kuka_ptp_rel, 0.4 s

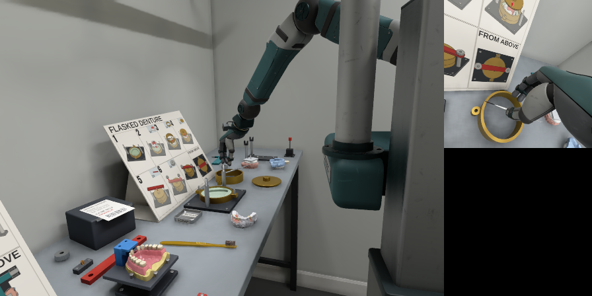R joints -50 54 85 4 9, 480 527 74, -6 7 -100, 73 68 0, 24, tips 15 28 124, 21 66 125, 4 67 125. Torso joints 712. Base. Camera -545 248 364, 94 27 -22, 27 -96 -4

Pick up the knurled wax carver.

PTP_REL {A1 0.10, A2 -1.70, A3 3.76, A4 -2.32, A5 0.58}
GRIP(24.3)
